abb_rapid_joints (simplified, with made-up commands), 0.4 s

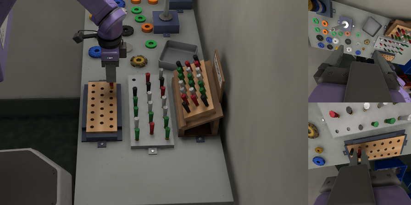R joints 150 -6 25 116 -3 -40 49, 417 -87 90, 0 0 -100, -6 -100 0, 12. L joints 140 2 21 53 20 -108 51, 603 160 339, 0 0 -100, 0 -100 0, 94. Torso joints 686. Base. Camera 377 -1230 1082, 11 71 -69, 99 -12 3
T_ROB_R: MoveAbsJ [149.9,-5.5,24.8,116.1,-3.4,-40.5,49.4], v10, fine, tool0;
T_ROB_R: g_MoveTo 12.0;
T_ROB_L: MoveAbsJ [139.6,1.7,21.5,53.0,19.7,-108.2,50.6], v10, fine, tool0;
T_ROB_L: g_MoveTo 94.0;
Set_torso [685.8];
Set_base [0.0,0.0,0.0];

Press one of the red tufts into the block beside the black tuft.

T_ROB_R: MoveAbsJ [149.6,-5.8,24.8,116.5,-3.5,-39.9,49.3], v10, fine, tool0;
T_ROB_R: g_MoveTo 0.0;
T_ROB_L: MoveAbsJ [139.6,1.7,21.5,53.0,19.6,-108.1,50.5], v10, fine, tool0;
Set_base [-0.1,0.0,0.0];
